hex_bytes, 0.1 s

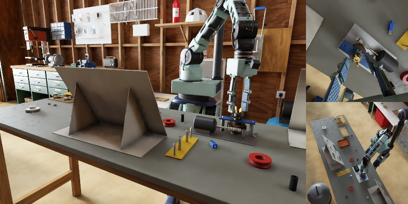R 330 207 782, 1 100 0, -93 1 -37, 51. Base. Camera 322, 0 24 97, 100 0 0

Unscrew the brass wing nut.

80080080080280181AEBA800800800
